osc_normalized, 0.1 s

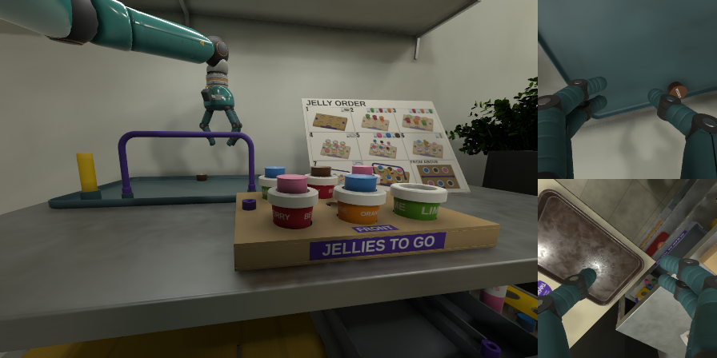R 420 -208 241, 0 0 -100, -1 100 0, 67, tips 0 -43 145, 12 42 146, -12 42 147. L 500 571 142, 8 5 -100, -49 87 1, 44, tips 0 31 145, 12 -30 147, -12 -30 147. Base. Head 43 9. Camera 164 63 122, 72 67 -16, 68 -73 0

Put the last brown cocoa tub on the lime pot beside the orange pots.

[0.000, 0.000, 0.000, 0.000, 0.000, 0.000, -0.08, 0.000, 0.000, 0.000, 0.000, 0.000, 0.000, 0.000, 0.000, 0.000, 0.002, 0.137, -0.061, -0.002, -0.010, 0.042, 0.30, 0.000, 0.000, 0.000, 0.000, 0.000, 0.000, 0.000, 0.000, 0.000, 0.000, 0.000, 0.000, 0.000, 0.000]
